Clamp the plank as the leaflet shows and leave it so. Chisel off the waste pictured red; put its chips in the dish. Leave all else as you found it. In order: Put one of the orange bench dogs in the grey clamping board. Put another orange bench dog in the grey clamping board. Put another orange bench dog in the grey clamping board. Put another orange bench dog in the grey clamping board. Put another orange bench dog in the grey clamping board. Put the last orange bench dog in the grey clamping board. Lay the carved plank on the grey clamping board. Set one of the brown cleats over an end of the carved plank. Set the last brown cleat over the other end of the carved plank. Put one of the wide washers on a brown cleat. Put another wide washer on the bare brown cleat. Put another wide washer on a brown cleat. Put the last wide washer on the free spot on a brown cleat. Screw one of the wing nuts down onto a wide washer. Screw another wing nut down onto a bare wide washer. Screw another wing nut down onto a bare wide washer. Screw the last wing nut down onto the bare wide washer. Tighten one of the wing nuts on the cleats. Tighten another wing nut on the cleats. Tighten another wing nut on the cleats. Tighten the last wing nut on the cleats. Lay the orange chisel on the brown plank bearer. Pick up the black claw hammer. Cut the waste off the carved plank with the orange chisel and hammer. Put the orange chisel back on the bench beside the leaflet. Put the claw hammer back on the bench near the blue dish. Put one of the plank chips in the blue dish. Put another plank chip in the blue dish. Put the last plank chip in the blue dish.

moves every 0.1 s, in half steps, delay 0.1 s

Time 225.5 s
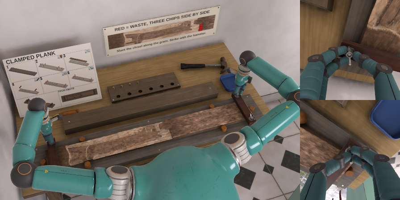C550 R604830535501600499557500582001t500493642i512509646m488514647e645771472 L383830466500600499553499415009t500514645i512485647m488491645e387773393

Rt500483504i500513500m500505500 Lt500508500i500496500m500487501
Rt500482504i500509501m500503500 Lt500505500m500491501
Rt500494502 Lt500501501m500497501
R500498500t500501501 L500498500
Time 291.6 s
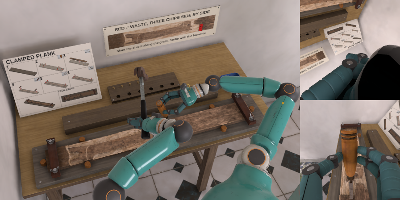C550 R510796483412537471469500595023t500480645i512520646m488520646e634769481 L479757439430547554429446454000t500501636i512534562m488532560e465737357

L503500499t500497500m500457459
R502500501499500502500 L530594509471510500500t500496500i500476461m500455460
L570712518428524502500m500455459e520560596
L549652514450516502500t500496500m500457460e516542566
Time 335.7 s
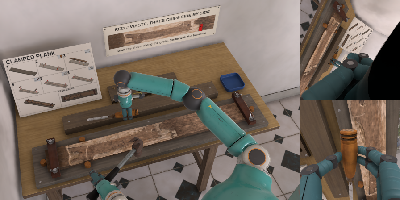C550 R467815491503600502515502401024t500478645i512519646m488519646e537769475 L449765388452545576446417515000t500504639i512533561m488531555e459762276

Lm501458464 B539492514
Lm501456465 B548491517
Lm501456464 B556489520
Lm501458465 B560488522
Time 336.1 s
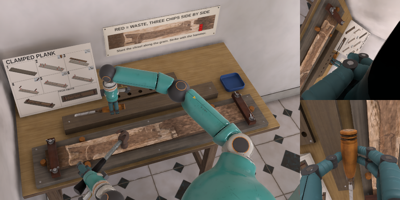C550 R447815501503600502519502402024t500478645i512519646m488519646e518769489 L433765398449545573445417513000t500504639i512533561m488531555e449762286

Lm501459462 B563488522
Lm501456464 B564488522
Lm501458465 B563489522
Lm501458464 B559489522
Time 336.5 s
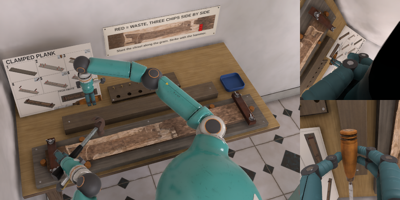C550 R418816513503600502526501403024t500478645i512519646m488519646e490769506 L412765410444545569445417509000t500504639i512533561m488531555e436762299

Lm501456465 B552490519
Lm501456464 B543491516
Lm501458465 B535493512
Lm501459462 B524495509
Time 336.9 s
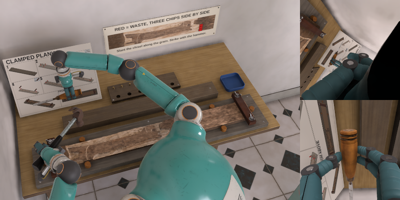C550 R397816521503600502531501405024t500478645i512519646m488519646e470769517 L396765417440545566444417506000t500504639i512533561m488531555e425762307

Lm501456465 B512498504
Lm501458465
Lm501458464
Lm501456465
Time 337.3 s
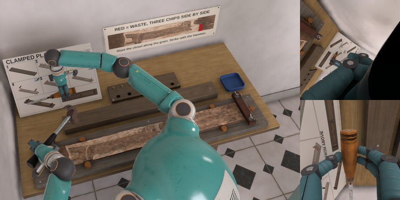C550 R394815521503600503532502405024t500478645i512519646m488519646e466769518 L394765418440545566444417506000t500504639i512533561m488531555e424762308

Lm501456464
Lm501458465
Lm501459462
Lm501456465
Lm501458465
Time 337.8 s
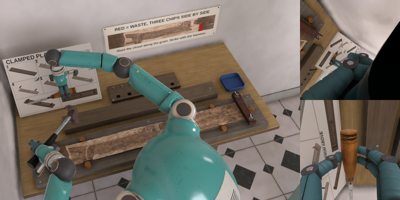C550 R394816522503600503532502405024t500478645i512519646m488519646e466769518 L394765418440545566444417506000t500504639i512533561m488531555e424762308

Lm501458464
Lm501456465
R500512500 Lm501456464
R497532498 Lm501458465
R495556497499500502500 Lm501459462
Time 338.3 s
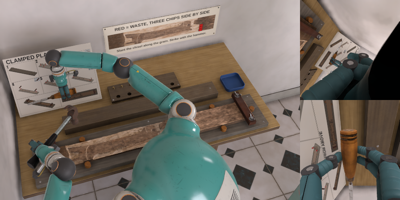C550 R394819522503600503531501405024t500478645i512519646m488519646e466771519 L394765418440545566444417506000t500504639i512533561m488531555e424762308

R493570496 Lm501456465
R494568498501500503500 Lm501458465
R495554497 Lm501458464
R497532498499500502500 Lm501456465
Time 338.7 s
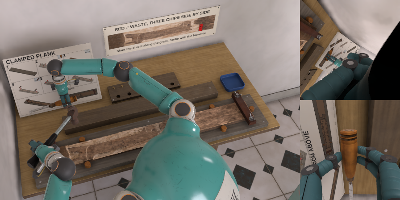C550 R393833521502600502531502405024t500478645i512519646m488519646e467778521 L394765418440545566444417506000t500504639i512533561m488531555e424762308

Lm501456464
R500500500 Lm501458465
Lm501459462
Lm501456465
R502510501497500501500 Lm501458465
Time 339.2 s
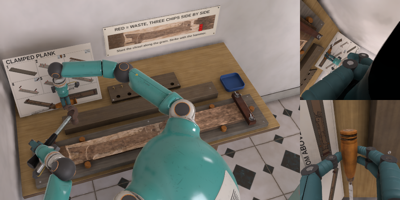C550 R392834521502600502531501405024t500478645i512519646m488519646e466779521 L394765418440545566444417506000t500504639i512533561m488531555e424762308

R501526503491500499500 Lm501458464
R499536504491500499500 Lm501456465
R499536502496500499500 Lm501456464
R500532500 Lm501458465
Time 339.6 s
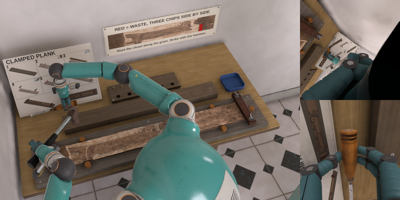C550 R392840521502600497531496405024t500478645i512519646m488519646e466783521 L394765418440545566444417506000t500504639i512533561m488531555e424762308

R500526500e497506501 Lm501459462
R502522501 Lm501456465
R500516500i500477490 Lm501458465
R502512501 Lm501458464
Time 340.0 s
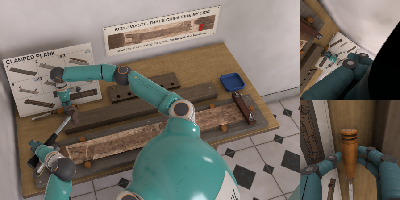C550 R392846521503600497531496405024t500478645i512519646m488519646e466785521 L394765418440545566444417506000t500504639i512533561m488531555e424762308

Lm501456465
R500500500 Lm501456464
Lm501458465
Lm501459462
Lm501456465
R500502500 Lm501458465
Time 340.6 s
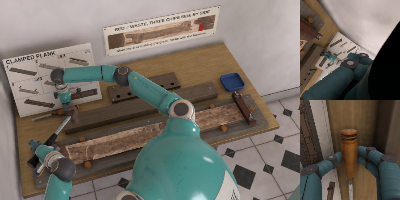C550 R392847521503600497531496405024t500478645i512519646m488519646e466785521 L394765418440545566444417506000t500504639i512533561m488531555e424762308

Lm501458464
R500504500 Lm501456465
Lm501456464
Lm501458465
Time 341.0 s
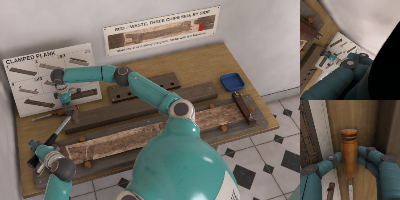C550 R392848521502600497531496405024t500478645i512519646m488519646e466786521 L394765418440545566444417506000t500504639i512533561m488531555e424762308

Lm501459462
Lm501456465
Rt500527488i500478491m500479491 Lm501458465
R501500498498500499500t500513496i500489497m500490497 Lm501458464
Rt500499500i500500501m500500501 Lm501456465
Rt500498500i500502500m500502500 Lm501456464
Rt500498500i500503500m500503500 Lm501458465
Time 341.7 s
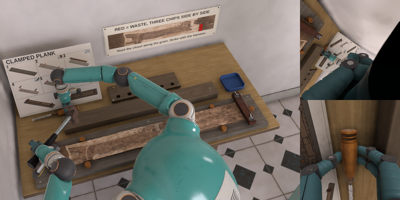C550 R392848521503600496531495405027t500476645i512520647m488520647e466786521 L394765418440545566444417506000t500504639i512533561m488531555e424762308

Rt500498499i500503499m500503499 Lm501459462
Rt500499500 Lm501456465
Rt500499500 Lm501458465
Ri500502500m500503500 Lm501458464
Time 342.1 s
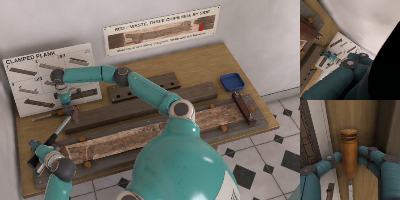C550 R392848521503600496531495405032t500474645i512523646m488523646e466786521 L394765418440545566444417506000t500504639i512533561m488531555e424762308

R502490501 Lm501456465
R502476501t500501500 Lm501456464
R500462500t500500501 Lm501458465
R501458498 Lm501459462
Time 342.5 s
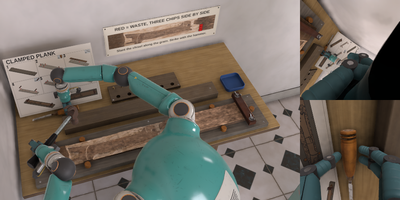C550 R393845521503600496531495405034t500474645i512525646m488525646e466784521 L394765418440545566444417506000t500504639i512533561m488531555e424762308

R504444498t500499500 Lm501456465
R508424496i500501501 Lm501458465
R512408493 Lm501458464
R513400492e508446496 Lm501456465e501500498
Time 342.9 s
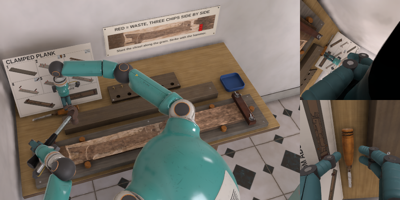C550 R394831520503600496531496405035t500473645i512525646m488525646e467777521 L394765418440545566444417506000t500504639i512533561m488531555e424762308

R511412495e508450491 Lm501456464
R508434496m500501501 Lm501458465
R505462496 Lm501459462
R501484498 Lm501456465
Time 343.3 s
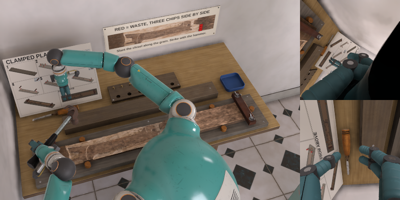C550 R396814520503600496531496405036t500473645i512526647m488526646e468768520 L394765418440545566444417506000t500504639i512533561m488531555e424762308

Lm501458465
Lm501458464
Lm501456465
Lm501456464
Lm501458465 B499499499
Lm501459462 B495496492
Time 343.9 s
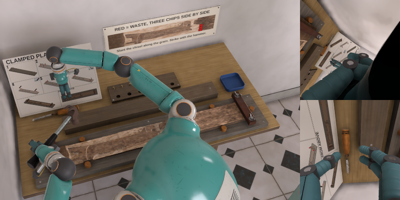C550 R396813520503600496531496405036t500473645i512526647m488527647e468768519 L394765418440545566444417506000t500504639i512533561m488531555e424762308

Lm501456465 B487490479
Lm501458465 B477483464
Lm501458464 B469477452
Lm501456465 B463473443
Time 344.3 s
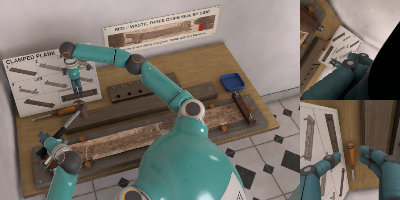C550 R418813533503600496522496403036t500473645i512526647m488527647e490768525 L406765432447545572445417511000t500504639i512533561m488531555e425762320

Lm501456464 B459470437
Lm501458465 B457469434
Lm501459462 B457469435
Lm501456465 B460472439
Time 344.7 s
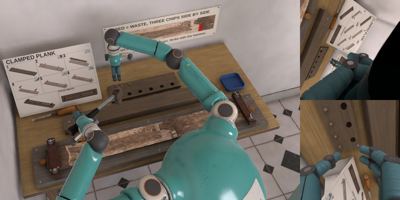C550 R467813553502600496503496400036t500473645i512526647m488527647e536768532 L436765456462546580448417522000t500504639i512533561m488531555e433762342

Lm501458465 B466475447
Lm501458464 B474480458
Lm501456465 B482486471
Lm501456464 B491494486
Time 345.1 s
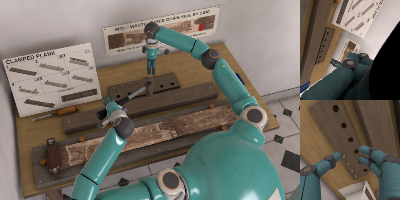C550 R502813561501600495490496401036t500473645i512526647m488527647e567768531 L459765469472545585452417528000t500504639i512533561m488531555e440762357

Lm501458465
Lm501459462
Lm501456465
Lm501458465
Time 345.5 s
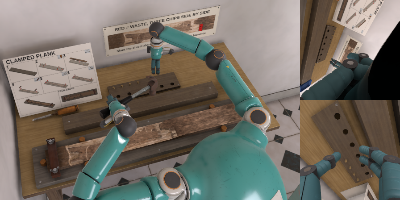C550 R502813561501600495489496401036t500473645i512526647m488527647e568768530 L458765469473545585451417529000t500504639i512533561m488531555e440762357

Lm501458464
Lm501456465
Lm501456464
Lm501458465
Lm501459462
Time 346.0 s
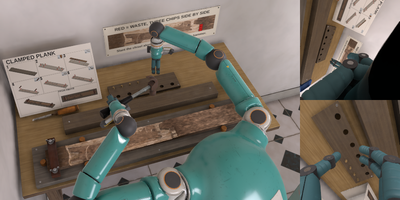C550 R503813561501600496489496401036t500473645i512526647m488527647e568768530 L459765469473545585452417529000t500504639i512533561m488531555e440762357

Ri500499500m500498500 Lm501456465
R501488488492504502500 L505498506501508496500m501458465
R503472471479508503500 L511498520502518497500m501458464
R507454451465514505500 L519500532503532495500m501456465
R509440434453520509500 L526502544503544495500m501456464
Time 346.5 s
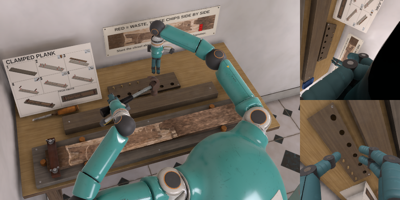C550 R503809556500599485485485402035t500473645i512525647m488525647e568767530 L461765472481545587455417533000t500504639i512533561m488531555e440762357

R509432426447524515500 L529502554503554495500m501458465
R510428422445524516500 L532500560503558495500m501459462
R510428422444522518500e558512525 L532498563503558495500m501456465
R511430420445522521500e573518528 L532498563505560496500m501458465
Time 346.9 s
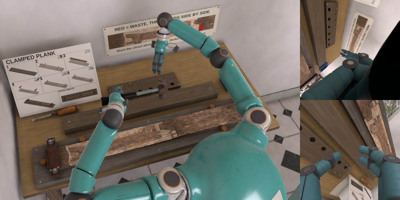C550 R505793539484585450473448419035t500473645i512525647m488525647e577768534 L468766484516543589471416546000t500504639i512533561m488531555e437763366

R511430420445524523500e585526528 L532500563503560495500m501458464
R511430420446524526500 L532502563503558495500m501456465
R510428417446524529500e588550523 L536498565503560495500m501456464
R511430416448522530500e578570517 L536500565502560494500m501458465e491522574
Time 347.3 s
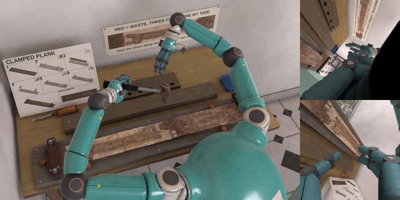C550 R507777521461556427474417451035t500473645i512525647m488525647e596776540 L475766498552541575493414551000t500504639i512533561m488531555e431768388

R511432416450522531500e565586511 L533500561500556493500m501459462e506526637
R509432419453522533500e551592503 L529494556499552497500m501456465e518534640
R507446432461520529500e534586499 L522504546498542496500m501458465e524526618
R506456448472516524500e517568497 L518498534499530494500m501458464e525508585
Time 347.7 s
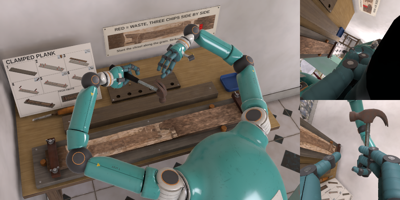C550 R509762504440518422489402486035t500473645i512525647m488525647e607793541 L483767510579539548513413548000t500504639i512533561m488531555e435773415

R504474466482510516500e505546496 L510496517498516496500m501456465e517502553
R501488484e501520498 L504498505497506498500m501456464e508498524
L500498500m501458465e503494507
R500500500 Lm501459462e501498503
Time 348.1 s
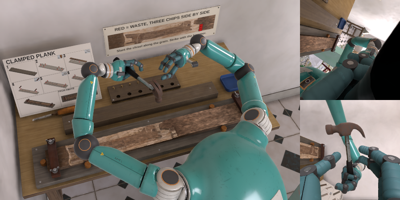C550 R510756498434504425498400497035t500473645i512525647m488525647e608799541 L485767514584537540517412545000t500504639i512533561m488531555e437774421

L500496500493498500500m501456465
Lm501458465
Lm501458464
L498498499m501456465
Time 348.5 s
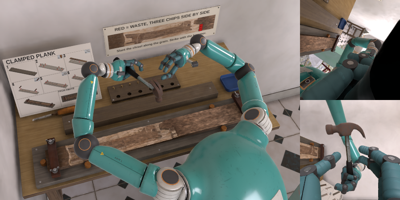C550 R510757498434503425498400498035t500473645i512525647m488525647e608799540 L485766514584538540517413546000t500504639i512533561m488531555e437774421

Lm501456464
Lm501458465
L498498499m501459462
Lm501456465
Lm501458465
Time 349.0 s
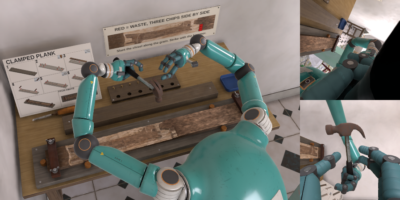C550 R510757498435503425498400498035t500473645i512525647m488525647e608798540 L485766514583538540517413546000t500504639i512533561m488531555e437774421

Lm501458464
Lm501456465
R498502496 Lm501456464
R486504485503502499500e480510501 Lm501458465
R472506474504504501500e466512501 Lm501459462
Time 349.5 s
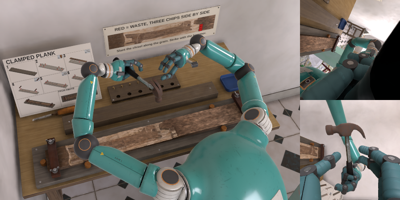C550 R508757497434504425497400497035t500473645i512525647m488525647e606799540 L485767514583538540517413546000t500504639i512533561m488531555e437774421

R460508463507506500500 Lm501456465
R457508461507508500500 L499496497494500501500m501458465
R461508461504506501500 Lm501458464
R466506468 L500498500494500498500m501456465
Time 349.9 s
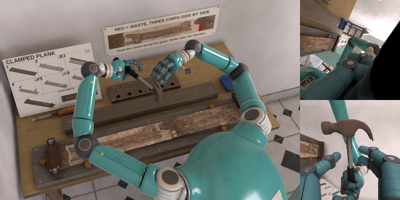C550 R499759489431507428498400493035t500473645i512525647m488525647e599798541 L485766513583539540518413547000t500504639i512533561m488531555e437774421

R473504472 Lm501456464
R479502478 Lm501458465
R489500488502500501500 Lm501459462
Lm501456465
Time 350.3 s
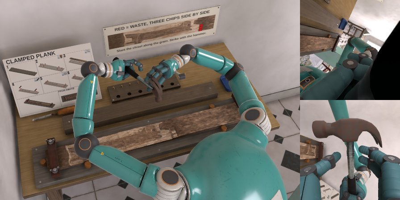C550 R495759484431507428498400492035t500473645i512525647m488525647e595798540 L485766514583539540518414547000t500504639i512533561m488531555e437774422

Lm501458465
Lm501458464
L499498497m501456465
Ri500499500m500498500 Lm501456464
R502500501499500497500t500502500i500498499m500497499 Lm501458465
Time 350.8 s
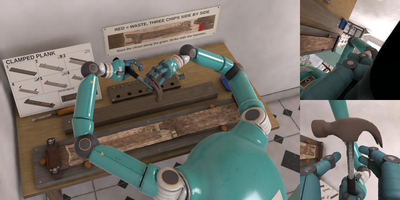C550 R495759484431507428498400492035t500473645i512525647m488524647e595798540 L485766513583539540518414547000t500504639i512533561m488531555e437774421

R503498502502500494500t500509498i500492498m500492498 Lm501459462
R503498502503498495500t500504500i500495500m500495500 Lm501456465
Rt500503501m500496501 Lm501458465
Rt500502501i500497501m500497501 Lm501458464
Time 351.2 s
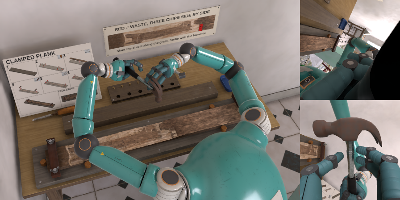C550 R495759485432510428495401491024t500478645i512520646m488519646e595796540 L485766513583539540518414547000t500504639i512533561m488531555e437774421

Rt500504500i500496500m500495500 Lm501456465
Rt500505500i500495500m500494500 Lm501456464
Rt500504500i500495500m500495500 Lm501458465
Rt500504500i500495500m500499500 Lm501459462
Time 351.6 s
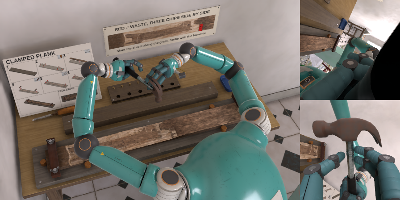C550 R495759485432510428495401491015t500483645i512515647m488514647e595796540 L485767514583539540518414547000t500504639i512533561m488531555e437774421

Rt500504500i500495500 Lm501456465
Rt500502500i500499500m500501499 Lm501458465
Rt500511496i500491496m500489496 Lm501458464
Rt500521489i500482491m500480492 L500498500493500500500m501456465
Rt500528484i500476488m500475489 Lm501456464
